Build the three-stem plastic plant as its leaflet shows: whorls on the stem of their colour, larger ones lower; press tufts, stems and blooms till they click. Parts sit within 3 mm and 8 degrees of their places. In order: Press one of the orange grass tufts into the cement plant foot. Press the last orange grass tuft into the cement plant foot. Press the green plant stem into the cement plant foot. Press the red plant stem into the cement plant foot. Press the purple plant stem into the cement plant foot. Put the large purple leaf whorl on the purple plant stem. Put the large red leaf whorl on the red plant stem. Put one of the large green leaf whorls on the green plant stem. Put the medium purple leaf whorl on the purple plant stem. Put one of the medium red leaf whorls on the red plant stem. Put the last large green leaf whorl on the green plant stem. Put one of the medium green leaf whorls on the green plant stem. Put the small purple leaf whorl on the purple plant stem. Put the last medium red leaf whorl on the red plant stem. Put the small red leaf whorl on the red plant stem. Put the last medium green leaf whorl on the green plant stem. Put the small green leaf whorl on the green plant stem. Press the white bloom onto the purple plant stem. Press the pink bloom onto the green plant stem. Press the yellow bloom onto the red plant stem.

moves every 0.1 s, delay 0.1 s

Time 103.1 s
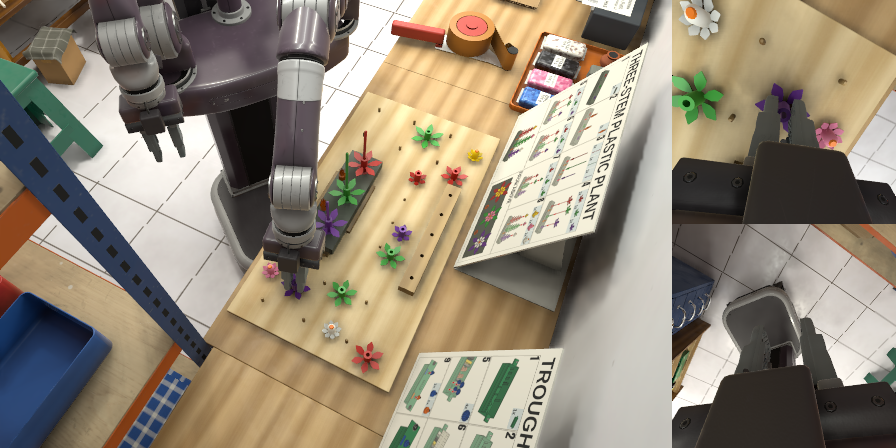C560 R421687400503599487403499475031e410582457 L478711343493597475403499522013e489626420

L500498501
L500489501500499500500
L501478503500498500500
L504466508500496500500
L507458514500493500500
L510455520500492500500
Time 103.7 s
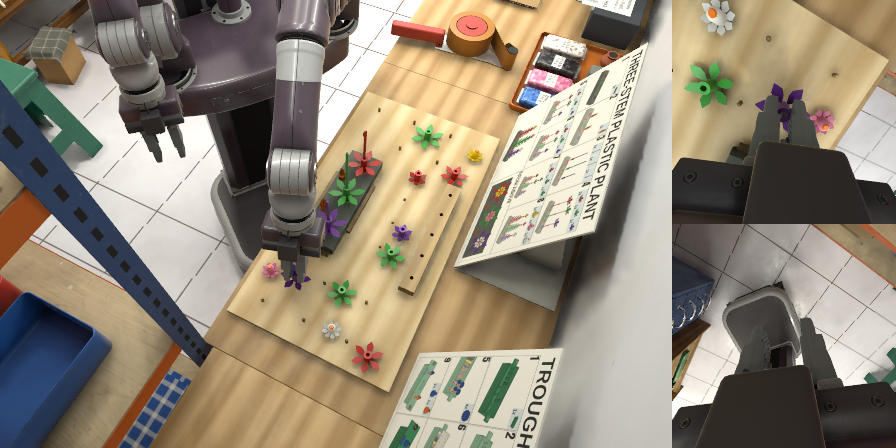C560 R421687400503599487403499475031e410582457 L479701345494596474402499518013e489621423

L513456526500492500500
L516459530501492500500
L517463534501492500500
L519471537501493500500
L520479539501492500500
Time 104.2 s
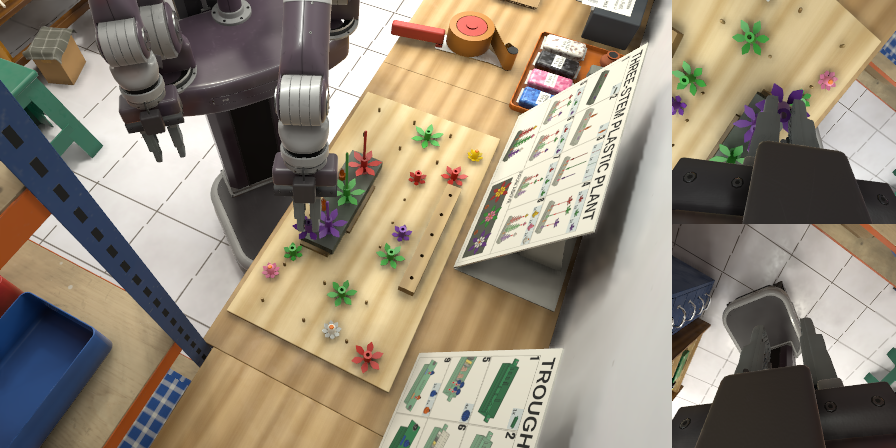C560 R421687400503599487403499475031e410582456 L486680359498596473400499504013e492602438

L517493533501492500500
L512505524501493500500
L506510513501495500500
L502508505
L500504501
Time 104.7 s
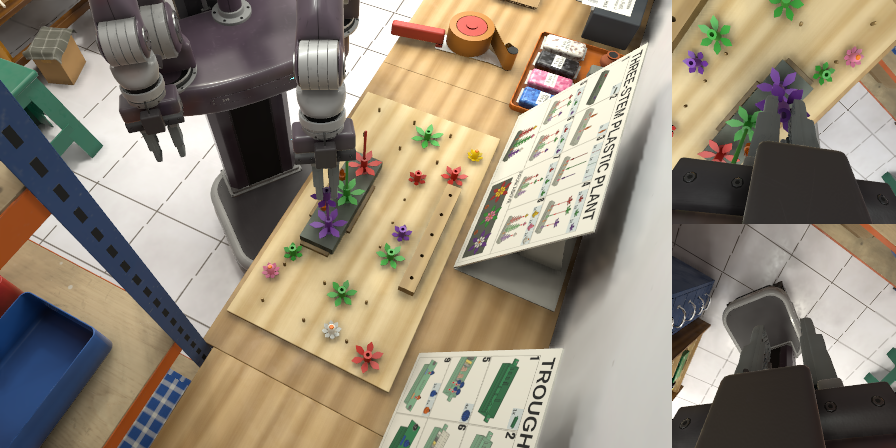C560 R421687400503599487403499475031e410582456 L493680371501596473400499492013e495593449

hold
hold
hold
L501501501500500499500
L501503500
L500505500500499499500
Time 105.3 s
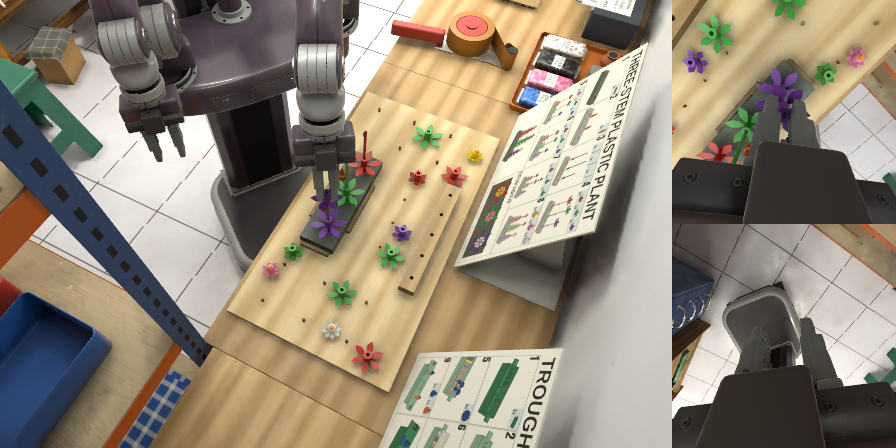C560 R421687400503599487403499475031e410582456 L493681371502596474400500492013e495593448

L500505501
L500503501
hold
hold
L500510501
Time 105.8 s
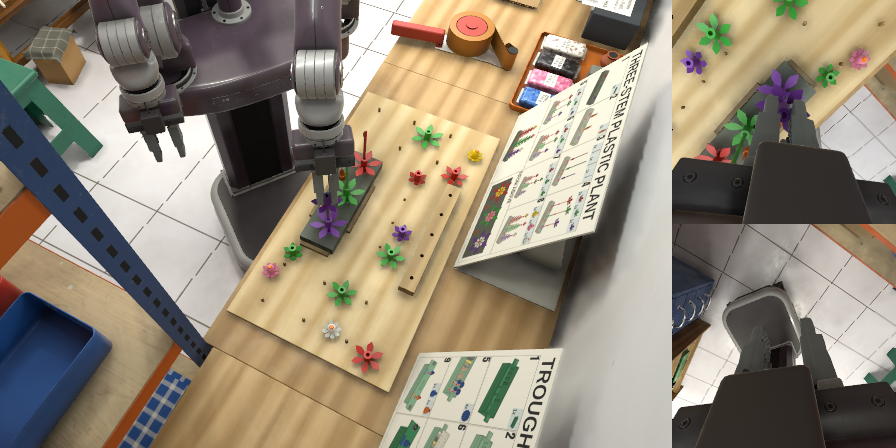C560 R421687400503599487403499475031e410582456 L493683371502596474400500491013e495594447

L500522501
L500528501
L500527501500500500500
L500519501
L500510501500500500519
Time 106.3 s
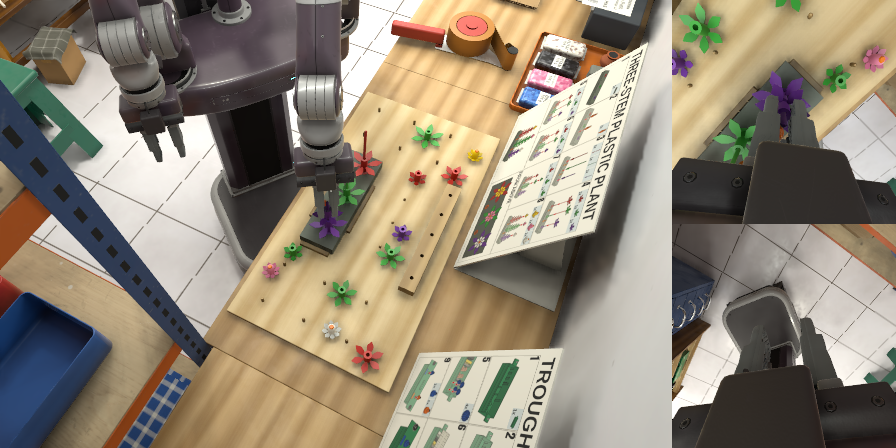C560 R421687400503599487403499475031e410582456 L493695371503597475400500491013e495598442

hold
hold
hold
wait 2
L500488501
L501475502501500500500
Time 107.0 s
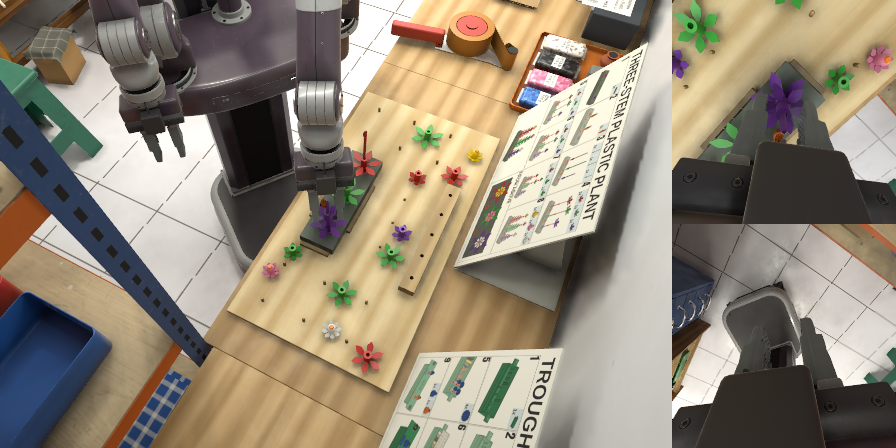C560 R421687400503599487403499475031e410582456 L493696371503597475400500491032e495599441

L507464505502500500500
L516461509502500501500
L528469517502500501500
L540482523502500500500
L546496526502500500500
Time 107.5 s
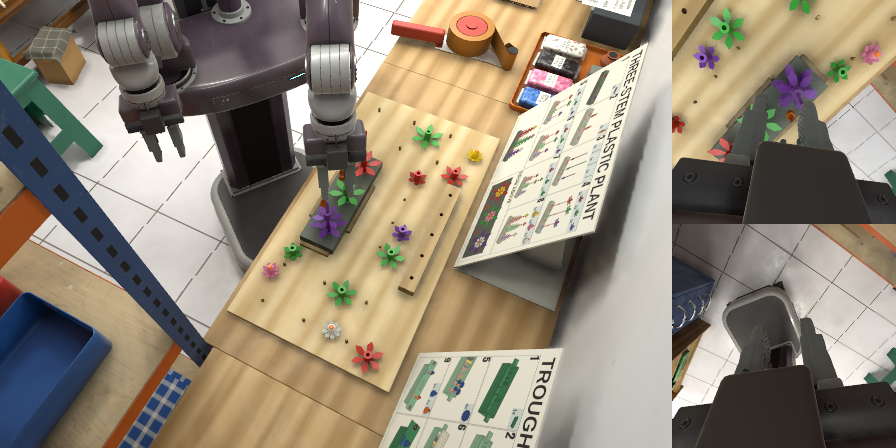C560 R421687400503599487403499475031e410582456 L500681374502597477400500491032e498593449

L548505527502500500500
L547511527502500500500
L546515527503500500500
L546518526
L545521526502500500500
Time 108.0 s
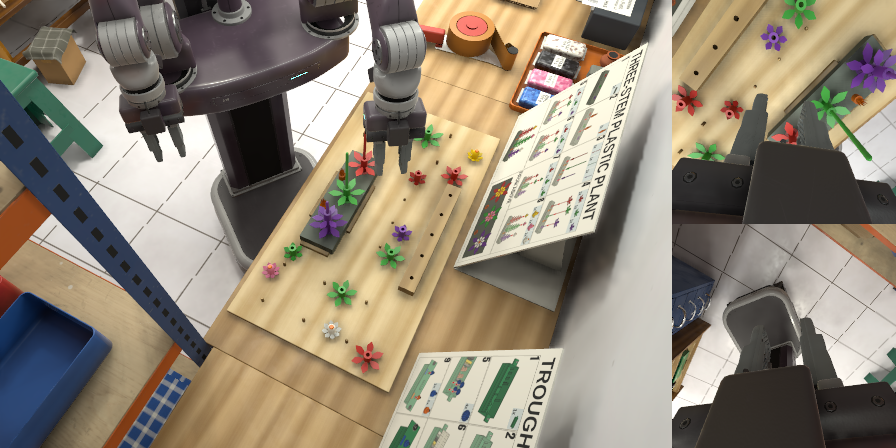C560 R421687400503599487403499475031e410582456 L524683387501598480400499492032e508590455

L545523526502500500500
L544523525502500499500
L543524525502500499500
L540524524503500499500
L532521519
